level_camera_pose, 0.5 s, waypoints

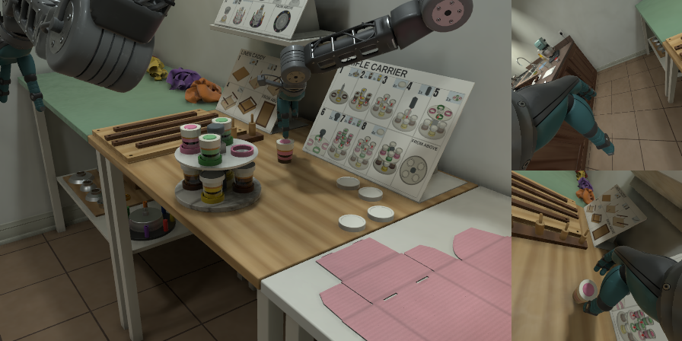R 75 453 1320, 0 100 0, -2 0 100, 69, tips 15 5 124, 24 89 126, 6 88 125, -10 40 66. L -462 269 960, 0 100 0, 87 0 -50, 96, tips 15 12 123, 21 -106 124, 4 -106 125, -13 -107 122. Base. Camera 551, 0 40 92, 100 1 0
R519613580500600500498500600069t500500500i500500500m500500500r500500500 L385567490500600500587500450096t500500500i500500500m500500500r500500500 B500500500

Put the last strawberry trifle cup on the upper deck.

R519616581500600500500500600060t500505500i500496500m500495500r500501499
